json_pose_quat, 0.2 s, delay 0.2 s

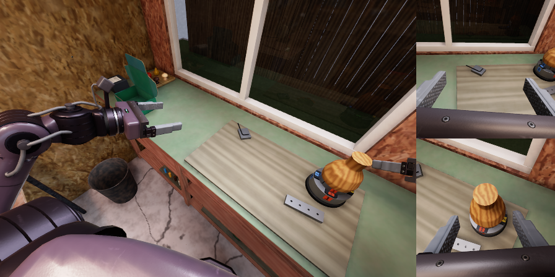R 489 -317 300, 66 13 -74, 19 -98 0, 75. L 420 271 337, 79 -53 -31, -55 -84 3, 110. Base. Camera 126 29 632, 63 25 -74, 37 -93 0
{"right": {"position": [0.489, -0.317, 0.300], "rotation": [0.036, -0.929, -0.090, -0.357], "gripper": 0.075}, "left": {"position": [0.420, 0.271, 0.337], "rotation": [0.181, 0.779, -0.221, 0.558], "gripper": 0.110}, "base": [0.000, 0.000, 0.000]}

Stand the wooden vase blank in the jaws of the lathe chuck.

{"right": {"position": [0.488, -0.317, 0.303], "rotation": [0.036, -0.929, -0.090, -0.356]}, "left": {"position": [0.420, 0.270, 0.337]}}
